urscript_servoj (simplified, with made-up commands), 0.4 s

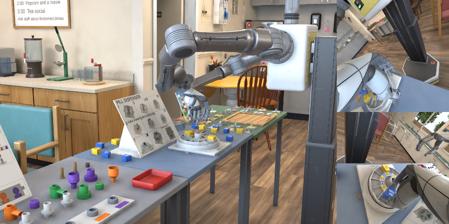R joints 59 39 -77 74 -67 68 85, 532 -70 109, 0 -1 -100, -62 79 -1, 18, tips 15 26 134, 17 72 136, 7 48 67, -11 47 60. L joints 74 70 -101 110 -54 54 80, 405 200 201, 0 0 -100, 66 75 0, 53, tips 13 -16 134, 25 -86 136, 7 -86 136, -11 -86 131. Torso joints 822. Base. Camera -313 1921 600, 44 -88 -20, -89 -45 0
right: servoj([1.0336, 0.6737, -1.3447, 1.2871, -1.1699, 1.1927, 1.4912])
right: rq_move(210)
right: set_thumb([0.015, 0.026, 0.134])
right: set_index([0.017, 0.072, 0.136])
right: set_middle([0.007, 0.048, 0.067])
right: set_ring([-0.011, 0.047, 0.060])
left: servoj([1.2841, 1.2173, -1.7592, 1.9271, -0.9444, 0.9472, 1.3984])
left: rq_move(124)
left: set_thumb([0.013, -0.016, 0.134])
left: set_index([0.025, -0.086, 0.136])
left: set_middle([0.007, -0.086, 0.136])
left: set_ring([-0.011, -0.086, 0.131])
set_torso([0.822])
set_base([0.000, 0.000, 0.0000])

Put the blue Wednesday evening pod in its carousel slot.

right: servoj([1.0155, 0.6679, -1.3437, 1.2763, -1.1746, 1.1683, 1.4853])
right: rq_move(249)
right: set_thumb([0.016, 0.038, 0.131])
right: set_index([0.018, 0.061, 0.133])
left: rq_move(123)
left: set_middle([0.007, -0.085, 0.136])
left: set_ring([-0.011, -0.087, 0.131])
set_base([0.000, 0.000, -0.0003])
